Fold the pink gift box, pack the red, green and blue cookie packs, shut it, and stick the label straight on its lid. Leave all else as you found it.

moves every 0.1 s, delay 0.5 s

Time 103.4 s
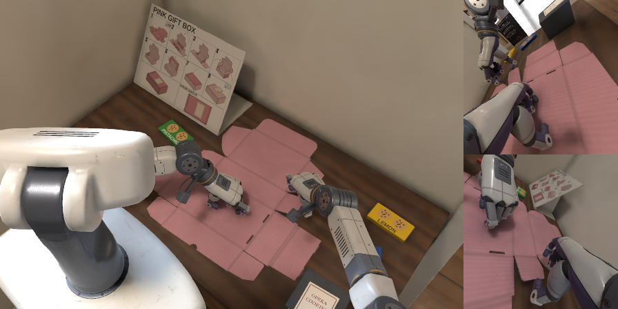C553 R540767420494599516461483590031t514515607i516578608m506544574r490540566l479539560e563706313 L493776416500600501404500528030t516485607i516423607m506456574r490460566l479461560e391721409

R479516517t502494502 Lt499501501
R481518516t500492502
R481513518t499495501
R482515517t498497500
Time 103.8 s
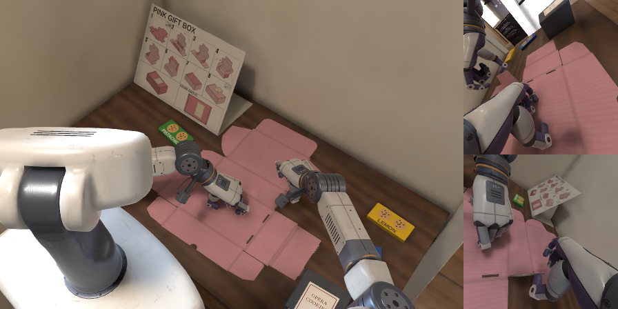C553 R532760426493598516461482590024t518522604i516578608m506544574r490540566l479539560e562702318 L493776416500600501404500528030t516484607i516422607m506456574r490460566l479461560e391721409

R483519515t498498500
R487520513t498499500 Lt499501501
R491521510
R495518507t499500499
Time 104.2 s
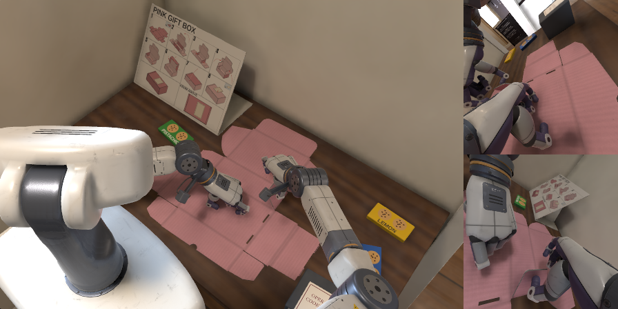C553 R524764432493598516461483590030t520516607i516578608m506544574r490540566l479539560e556704325 L493776416500600501404500528030t516484607i516422607m506456574r490460566l479461560e391721409

R499512504t499500499 Lt499502501
Rt499500499 Li499497503
Rt499500499
hold
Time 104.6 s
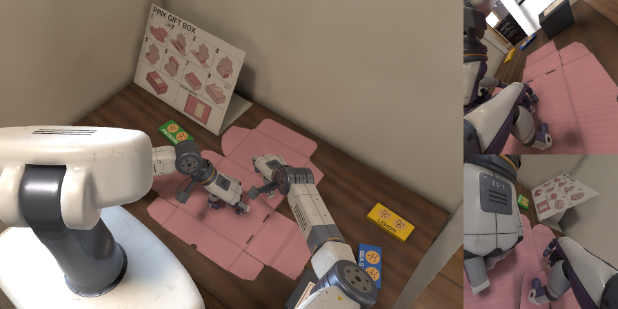C553 R518769436493598516461483590032t517514607i516578608m506544574r490540566l479539560e549707331 L493776416500600501404500528030t516484607i516422607m506456574r490460566l479461560e391721409

R502501502 Li499496502
R505484499500498500500e513490497 Li499495502
R508463495500495500500 Lt500501500
R514453484500493500500
R519459471499493500500t501500500
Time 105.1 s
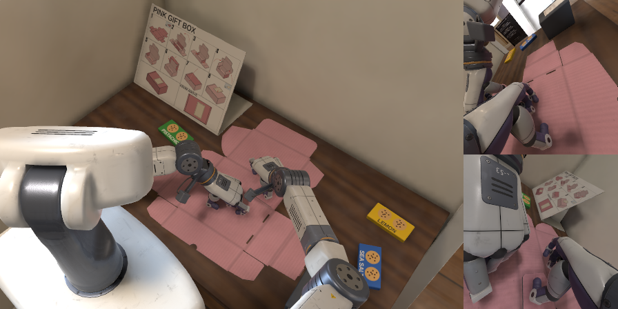C553 R516773437493598516461482591031t516515607i516578608m506544574r490540566l479539560e545708332 L493776416500600501404500528030t516485607i516423608m506456574r490460566l479461560e392721409

R524474459499493500500 Li499495502
R526487452500493501500
R522498447500493501500e530497450
R515503444499493501500 Li499494503
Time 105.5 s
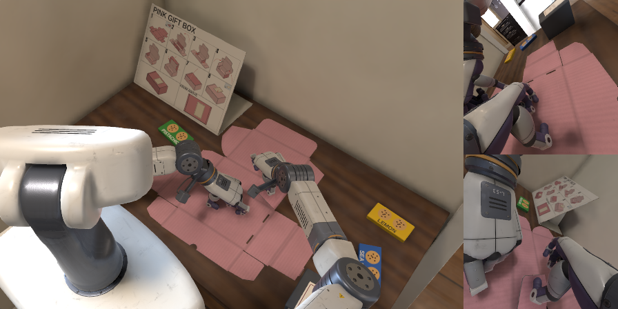C553 R518764436493598516458482589031t515515607i516578608m506544574r490540566l479539560e550705331 L493776416500600501404500529030t516484607i516422607m506456574r490460566l479461560e392721409

R501507445499493501500
R487511447499493501500
R477514449499493501500
R473515451499494500500 Lt500502501i499494502
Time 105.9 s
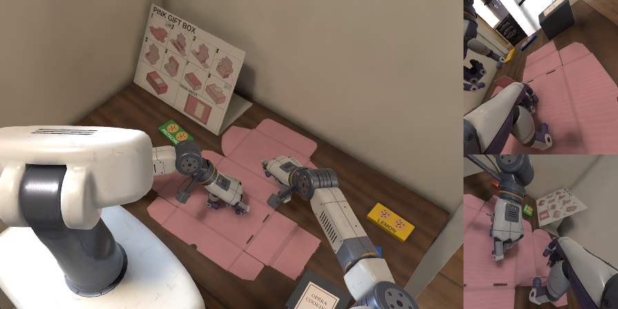C553 R525754422492598516451482585031t516515607i516578608m506544574r490540566l479539560e563701318 L493776416500600501404500529030t516484607i516422607m506456574r490460566l479461560e391721409

R471516451499494500500
R471518453499493501500e501505470
R476529462499493501500e497508478
R482539473499494501500e494511487
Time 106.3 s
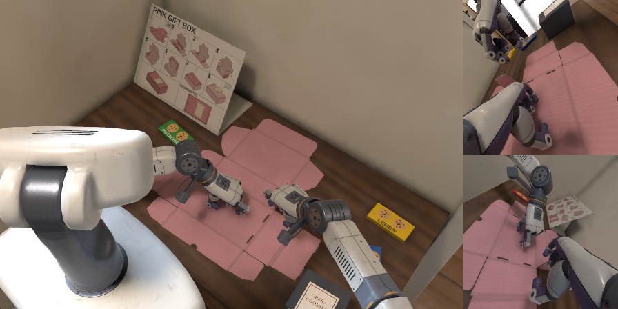C553 R525756398490598515443482580031t516515607i516578608m506544574r490540566l479539560e571701299 L493776416500600501404500529030t516484607i516422607m506456574r490460566l479461560e391721409

R489533486499496500500
hold
R501504501500499500500
R502502502 Li499494503
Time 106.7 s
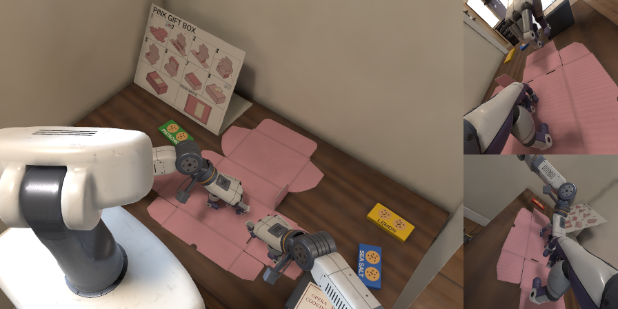C553 R515761381489598514437482576031t516515607i516578608m506544574r490540566l479539560e572703286 L493776416500600501404500529030t516484607i516422607m506456574r490460566l479461560e392721409

hold
hold
R502509504
R502515505500499500500
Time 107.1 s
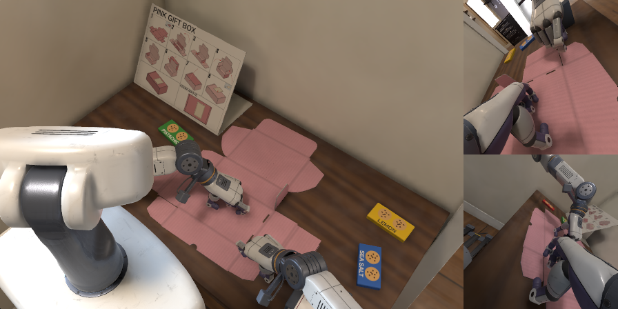C553 R510771374488598513433483572031t516515607i516578608m506544574r490540566l479539560e570707283 L493776416500600501404500529031t516484607i516422607m506456574r490460566l479461560e392721409

R501516505
R500510504 Lt499502501
R497505505
R495504506
R494504507499500501500
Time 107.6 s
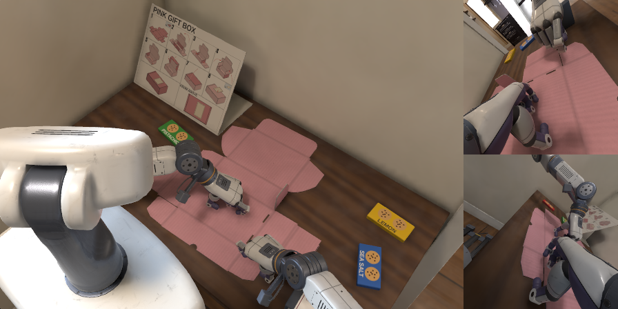C553 R510772374488598513432482572031t516515607i516578608m506544574r490540566l479539560e570707283 L493776416500600501404500529031t516485607i516422607m506456574r490460566l479461560e392721409

R494504506t500501500 Lt499501501
R495502506
R496500505t500503499
R496498505t500504499
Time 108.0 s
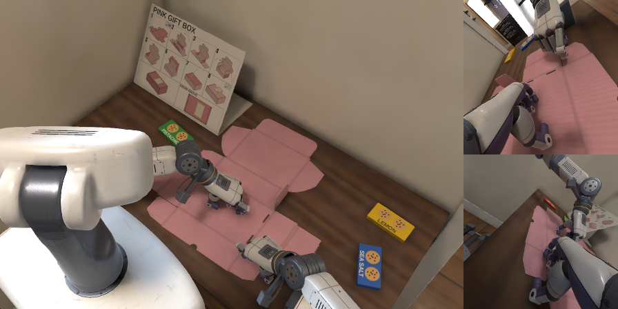C553 R509776375488598513432482571030t516515607i516578608m506544574r490540566l479539560e569708284 L493776416500600501404500529031t516485607i516422608m506456574r490460566l479461560e392721409

R496495505 Li499493502
R495491506t500505498 Lt499501501
R494487507t501506497
R492483509 Lt499500501
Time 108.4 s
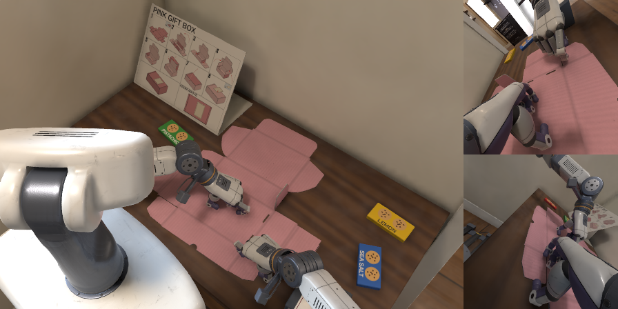C553 R508776375489599512432484571033t516513608i516578608m506544574r490540566l479539560e569709286 L493776416500600501404500528031t516485607i516422608m506456574r490460566l479461560e392721409

R490481511t500507497 Li499494502
R487480513t500507497
R484481515t499506497 Li499495503
R480485518t498506497 Li499496503
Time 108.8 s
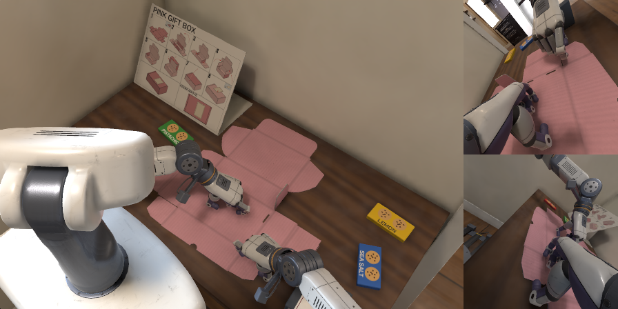C553 R508774376488599512432483571033t515513609i516578608m506544574r490540566l479539560e569708286 L493776416500600501404500528031t515485607i516421607m506456574r490460566l479461560e391721409

R477490520 Lt502501501
R476499521
R477507520t498500500
R479513519t498497501 Lt503501501
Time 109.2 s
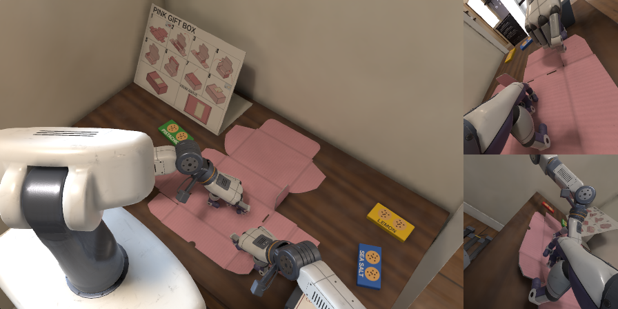C553 R506767377488599512432483571031t517515607i516578608m506544574r490540566l479539560e570707287 L493776417500600501404500528031t513484607i516420607m506456574r490460566l479461560e391721409

R481517518t499493502 Li499497502
R482519517t499491502
R481513517t500494501 Lt504502501
R483516515 Li499498502
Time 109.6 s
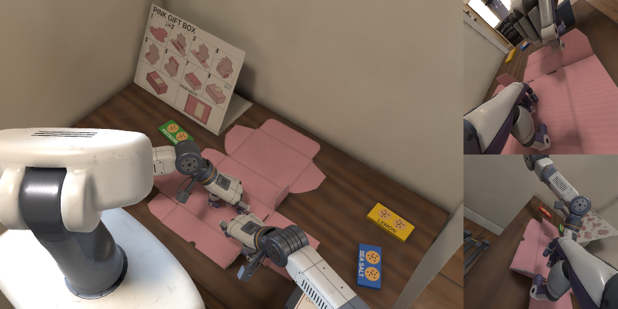C553 R498760383488598513432483571024t516522604i516578608m506544574r490540566l479539560e567709294 L493776417501600501404501528031t513484607i516420607m506456574r490460566l479461560e391721409

R485519513t501497500
R489520510t501498500
R493519508 Lt505501501
R497513505t501499500 Li499498503
